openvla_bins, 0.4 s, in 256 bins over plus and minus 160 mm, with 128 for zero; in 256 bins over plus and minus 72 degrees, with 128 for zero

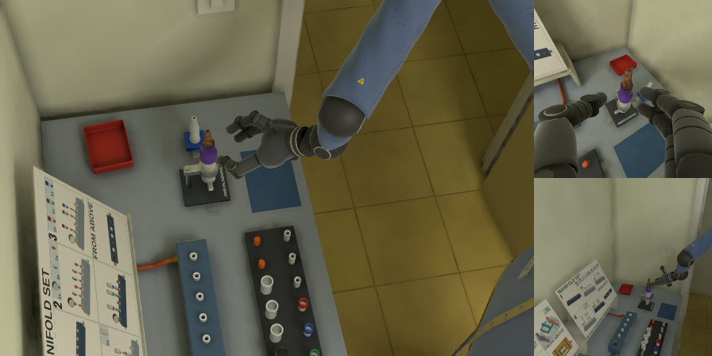R -76 -67 1780, -75 3 66, 38 -80 46, 52, tips 0 -38 176, 15 36 178, -15 36 178. Base. Camera 2558, 5 -49 -87

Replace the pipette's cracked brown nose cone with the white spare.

126 128 130 128 128 128 87 128 128 128 128 128 128 128 128 128 128 128 128
